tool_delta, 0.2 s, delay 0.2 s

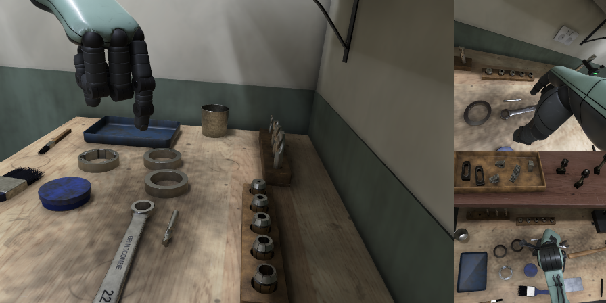R -139 122 429, 2 99 11, 78 5 -63, 60, tips 20 1 149, 20 107 150, 8 53 90, -13 48 80. Camera 294, 3 38 92, 100 -7 0

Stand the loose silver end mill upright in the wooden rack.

R500529507509516475476t501517488i502483480m500500499r500500500
